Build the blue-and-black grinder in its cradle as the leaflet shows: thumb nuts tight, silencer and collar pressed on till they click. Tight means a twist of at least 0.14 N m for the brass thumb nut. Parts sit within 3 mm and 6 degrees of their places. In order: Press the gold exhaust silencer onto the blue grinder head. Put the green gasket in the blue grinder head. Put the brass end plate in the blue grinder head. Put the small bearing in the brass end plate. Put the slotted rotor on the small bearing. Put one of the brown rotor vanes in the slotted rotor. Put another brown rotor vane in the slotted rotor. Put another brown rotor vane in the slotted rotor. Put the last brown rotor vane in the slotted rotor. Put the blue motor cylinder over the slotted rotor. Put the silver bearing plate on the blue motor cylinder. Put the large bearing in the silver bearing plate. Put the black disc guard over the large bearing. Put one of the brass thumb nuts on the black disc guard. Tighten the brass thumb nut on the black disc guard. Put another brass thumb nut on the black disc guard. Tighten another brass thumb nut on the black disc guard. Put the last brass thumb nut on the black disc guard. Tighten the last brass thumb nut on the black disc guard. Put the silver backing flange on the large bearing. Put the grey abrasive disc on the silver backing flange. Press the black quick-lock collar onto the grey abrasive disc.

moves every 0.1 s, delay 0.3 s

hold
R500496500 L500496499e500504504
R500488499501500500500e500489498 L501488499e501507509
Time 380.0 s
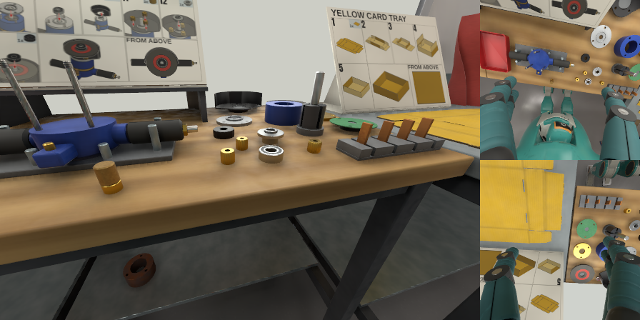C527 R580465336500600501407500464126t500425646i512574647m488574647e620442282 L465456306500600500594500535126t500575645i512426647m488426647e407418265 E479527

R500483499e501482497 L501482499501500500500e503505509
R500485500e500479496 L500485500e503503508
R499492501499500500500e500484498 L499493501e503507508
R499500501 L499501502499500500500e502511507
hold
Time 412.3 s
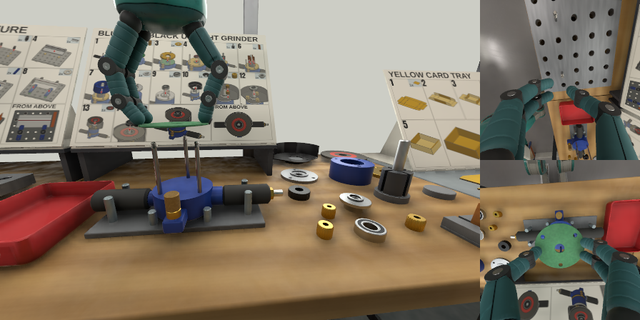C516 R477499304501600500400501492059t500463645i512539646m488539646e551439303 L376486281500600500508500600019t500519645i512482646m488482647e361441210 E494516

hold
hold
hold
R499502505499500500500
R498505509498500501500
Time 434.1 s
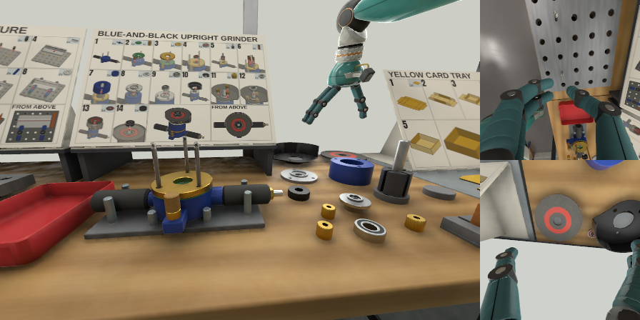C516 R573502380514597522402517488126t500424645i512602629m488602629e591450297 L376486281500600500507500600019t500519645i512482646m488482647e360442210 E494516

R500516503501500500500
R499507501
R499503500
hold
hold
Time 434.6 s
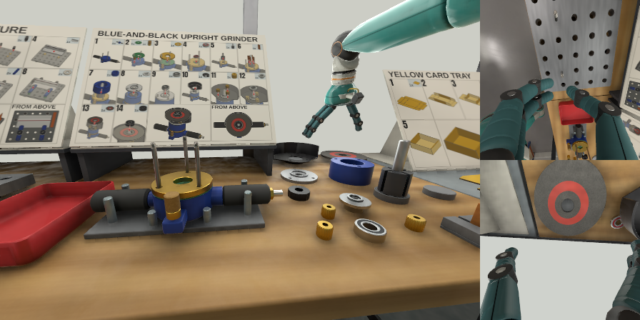C516 R578513389517596523402519492126t500424645i512602629m488602629e582458302 L376486281500600500507500600019t500519645i512482646m488482647e360442210 E494516

hold
Rt500499499
Rt500491495
Rt500502501
Rt500505503
Rt500508504
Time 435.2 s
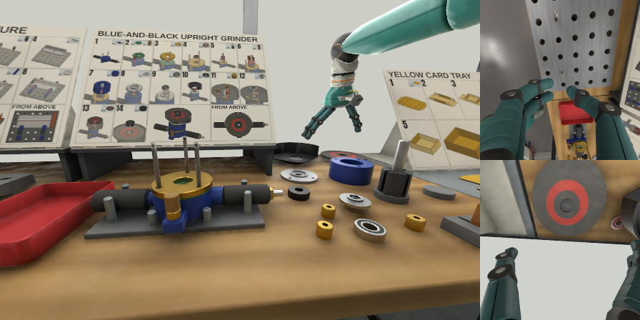C516 R578514389516596524402519492126t500424645i512602629m488602629e582458302 L376486281500600500507500600019t500519645i512482646m488482647e360442210 E494516

Rt500504502
Rt500501500
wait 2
Rt500496498
Rt500489495
Rt500500499
Rt500523508
Rt500525510
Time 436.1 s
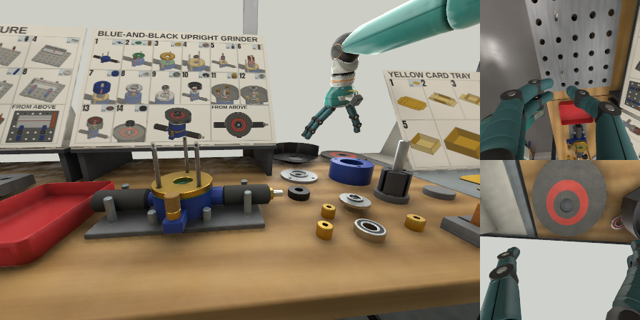C516 R578514389516596524402519492126t500426646i512602629m488602629e582458302 L376486281500600500507500600019t500519645i512482646m488482647e360442210 E494516

Rt500526508
Rt500526505
Rt500519503
Rt500514502
Rt500506500
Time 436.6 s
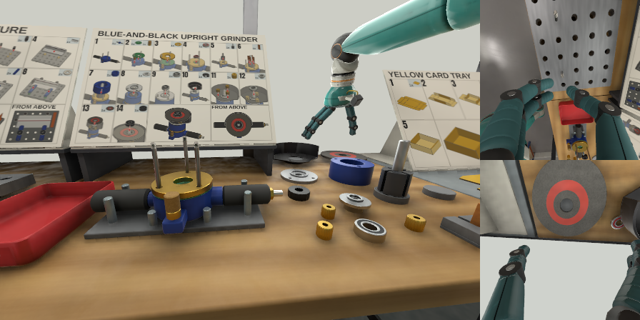C516 R578514389516596524402519492126t500441652i512602629m488602629e582458302 L376486281500600500507500600019t500519645i512482646m488482647e360442210 E494516

Rt500501500
hold
R500501501500500499500t500501500
R502508501500499495500t500501500
R503515502500498492500
R502519501500498494500t500501500
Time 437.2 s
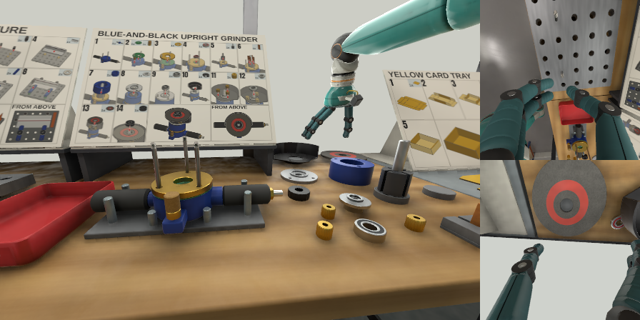C516 R578514389516596524402519492121t500464656i512602629m488602629e582458302 L376486281500600500507500600019t500519645i512482646m488482647e360442210 E494516

R501518500
R500516499e499504502
R500512499
R499507500
R500506500
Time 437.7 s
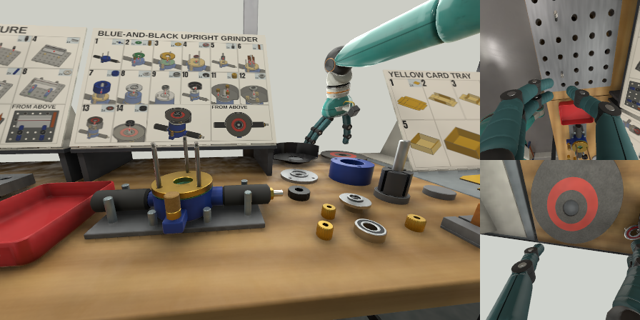C516 R579521390524594524404527490120t500465656i512602629m488602629e581462303 L376486281500600500507500600019t500519645i512482646m488482647e360442210 E494516

R500503500
hold
hold
R503501498
R506501495
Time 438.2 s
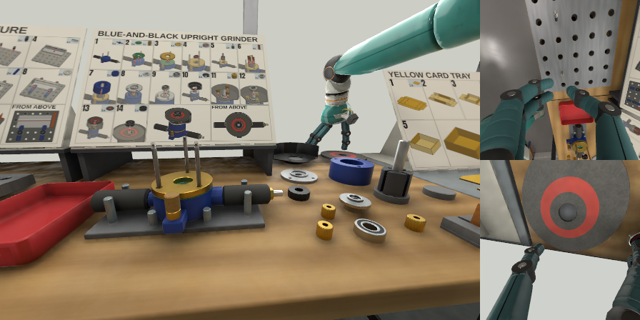C516 R579525390524594524404527490120t500465656i512602629m488602629e581463303 L376486281500600500507500600019t500519645i512482646m488482647e360442210 E494516

R507501494
R507501493
R506501493
R506501492
R505500492
